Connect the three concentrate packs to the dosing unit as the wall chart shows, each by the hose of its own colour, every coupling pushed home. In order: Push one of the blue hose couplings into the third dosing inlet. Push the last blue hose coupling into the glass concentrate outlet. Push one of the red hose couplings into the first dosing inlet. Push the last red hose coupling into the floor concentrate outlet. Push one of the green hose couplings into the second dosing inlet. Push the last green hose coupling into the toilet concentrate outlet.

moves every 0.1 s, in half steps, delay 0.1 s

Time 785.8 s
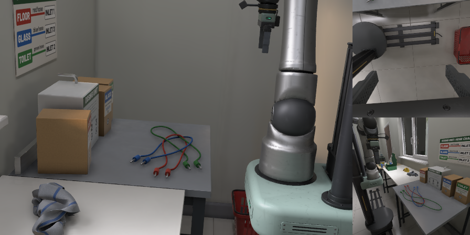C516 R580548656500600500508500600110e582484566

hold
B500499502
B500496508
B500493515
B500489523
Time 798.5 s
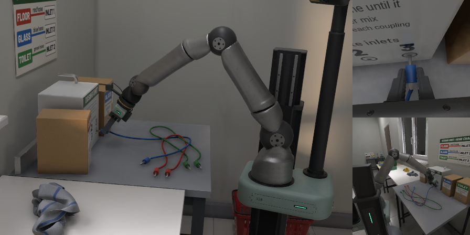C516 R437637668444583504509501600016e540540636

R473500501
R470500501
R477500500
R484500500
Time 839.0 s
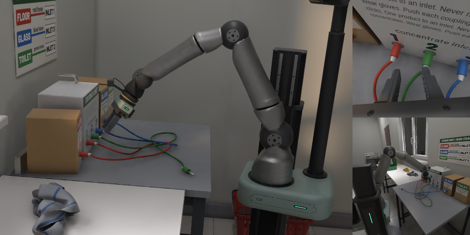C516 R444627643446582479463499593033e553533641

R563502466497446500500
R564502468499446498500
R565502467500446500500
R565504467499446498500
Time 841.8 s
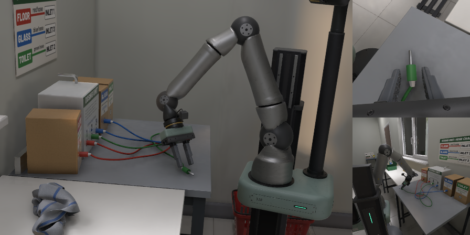C516 R516644606532582452416501445033e560531643

R500516500
hold
hold
R500500500500500500466
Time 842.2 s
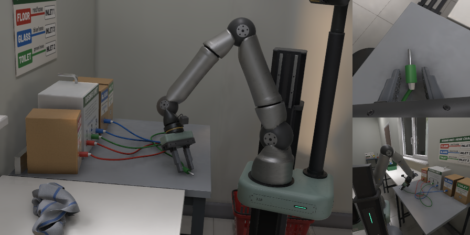C516 R516647605532582452416500445033e557532644

hold
hold
hold
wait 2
R500490503500502500500
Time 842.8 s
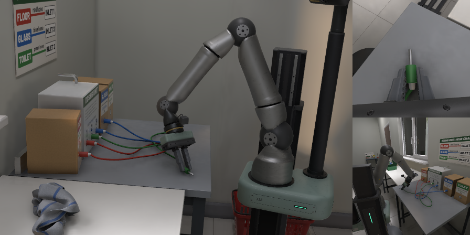C516 R516647605532582452416500445016e557532644

R497476505500506500500
R490458516500516500500
R484444528500526500500
R478440543500534500500
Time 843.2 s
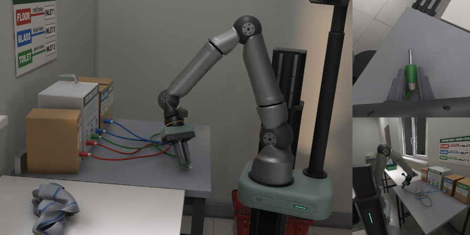C516 R514638609525582449410500456016e565528641

R470448556500540500500
R463466572500542500500
R457484584500544500500
R453496593500544500500
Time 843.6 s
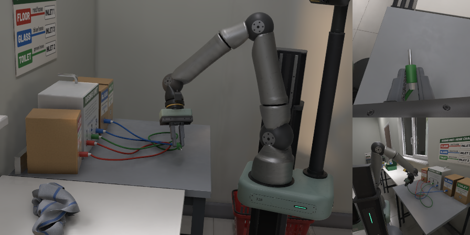C516 R507630622510582444402500482016e571526640

R453500595500544500500
R454500597500544500500
R452500598500542500500
R452500598501542502500e492512539
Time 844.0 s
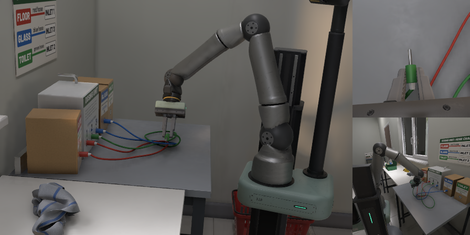C516 R496630646489582443402501520016e569529649

R454500600501544502500
R454500600501544502500
R451502599502544499500
R454500600502544499500
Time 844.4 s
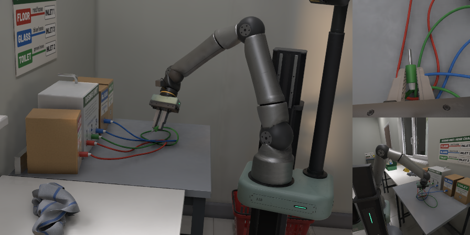C516 R487630666473582449412500548016e567531655

R455498601501544502500
R455500601501544502500
R455500601501544502500
R455500601501544502500
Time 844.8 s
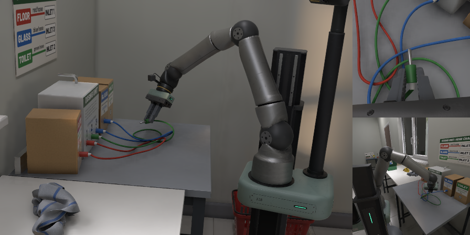C516 R477630689458582461433501574016e564535662

R455500601501544502500
R455500601500544500500
R455500601500544500500
R455502598503542500500
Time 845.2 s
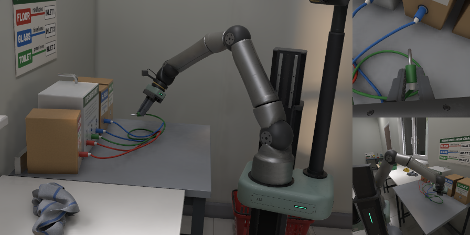C516 R468629712447582477462501592016e558541668

R456504590503540500500
R451510571501538502500
R449518552501534502500
R450524534503528500500
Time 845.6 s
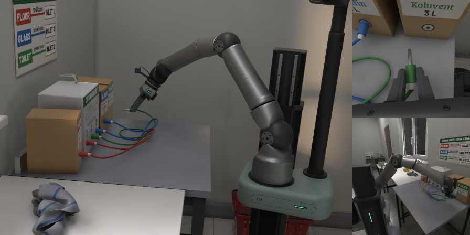C516 R458631730443582494491501600016e550548673

R455526520502524499500
R466520511500518500500
R479512509501510502500
R490504503501504502500
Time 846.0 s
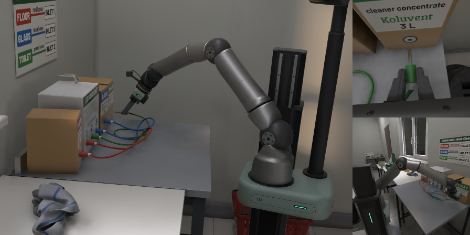C516 R449636735443582504507500600016e542554673

hold
hold
hold
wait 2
R496500501
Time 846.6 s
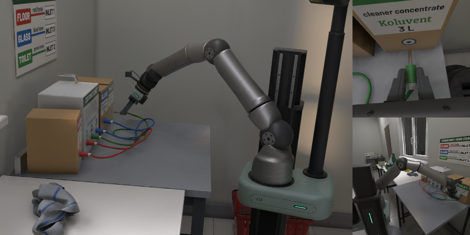C516 R448636735443582505508500600016e541554673

R490500500
R483502501
R478500502
R476500501
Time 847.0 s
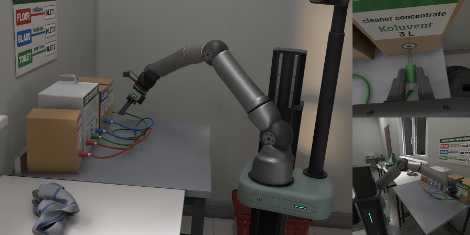C516 R446637735443582504508500600016e540555673

R474500503
R474500503
R474500503501502502500
R471500502
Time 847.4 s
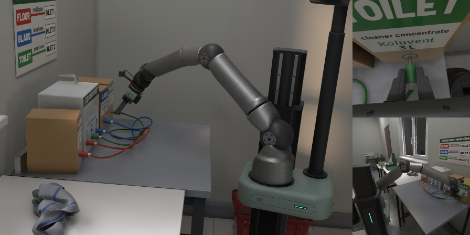C516 R441637736443582504508500600016e536559674

R468498502
R466500501
R474500503
hold
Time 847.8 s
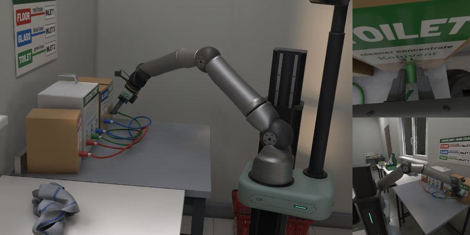C516 R437637736444583505508500600016e534562674

R483500501
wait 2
R493500501
R500500500
R502500499
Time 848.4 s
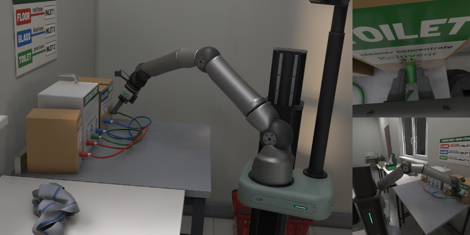C516 R437637736443582505508500600016e534562674

hold
hold
R502500499500500500518
hold
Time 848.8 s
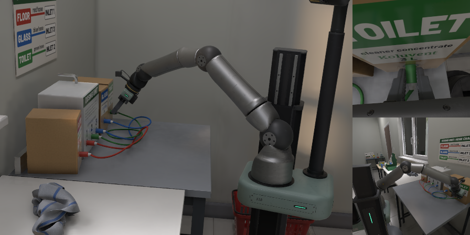C516 R438637736443582505509500600021e534561674

hold
R501500502
R504496502
R508488501
R522472498
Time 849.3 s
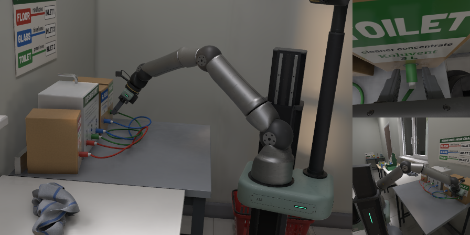C516 R438636736443582505509499600034e535561674

R539452498
R553436497500498500536
R565430495
R569428497
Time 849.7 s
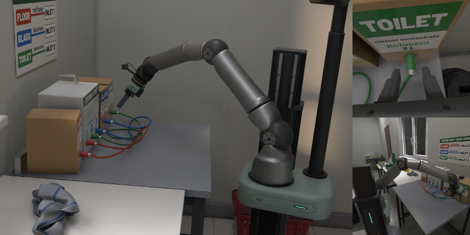C516 R446627735442582505508499600039e541553671

R568430495
R555444495
R537462499
R518480501
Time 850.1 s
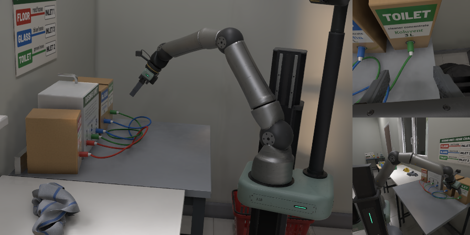C516 R461611734442581505508499600070e553541665

R507492499
R502498499
hold
hold
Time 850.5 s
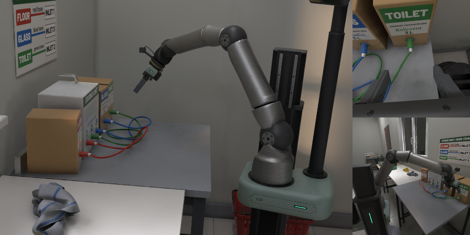C516 R463609734442582505508499600070e554540664

hold
hold
hold
hold
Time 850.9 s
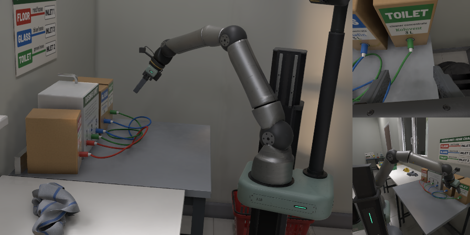C516 R463609734443582505508499600070e554540664

hold
hold
hold
hold
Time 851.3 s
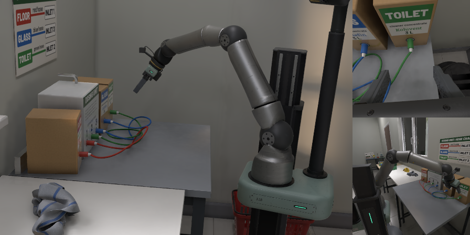C516 R463609734443582505508499600070e554540664

done
